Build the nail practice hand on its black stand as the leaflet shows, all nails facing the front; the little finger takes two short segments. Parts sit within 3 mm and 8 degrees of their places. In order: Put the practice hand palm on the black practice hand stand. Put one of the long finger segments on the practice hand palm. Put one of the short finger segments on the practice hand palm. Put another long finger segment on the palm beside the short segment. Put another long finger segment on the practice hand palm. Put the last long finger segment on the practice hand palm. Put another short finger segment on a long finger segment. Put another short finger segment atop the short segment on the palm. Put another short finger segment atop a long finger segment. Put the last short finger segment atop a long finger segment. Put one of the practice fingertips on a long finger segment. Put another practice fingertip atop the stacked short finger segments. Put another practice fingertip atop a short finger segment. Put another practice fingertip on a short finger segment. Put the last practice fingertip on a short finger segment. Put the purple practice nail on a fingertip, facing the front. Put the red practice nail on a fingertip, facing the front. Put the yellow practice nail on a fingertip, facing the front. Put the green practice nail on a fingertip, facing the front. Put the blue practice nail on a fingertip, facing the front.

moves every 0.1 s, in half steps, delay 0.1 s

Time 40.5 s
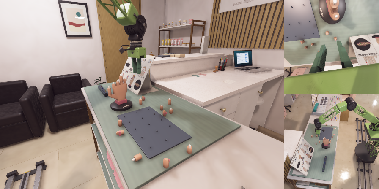C522 R499543434499600500442500581033e439433350

R590556500
R591554490
R588554480
R588554472
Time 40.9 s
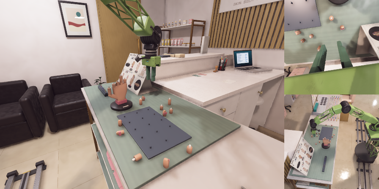C522 R516554434499600500442500581033e450445352

R583552471
R576552473
R561550479
R547544484
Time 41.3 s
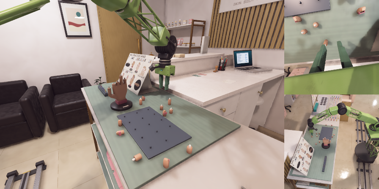C522 R536567427499600500442500581033e464459350

R528534490
R514526492
R505514497
R502504499
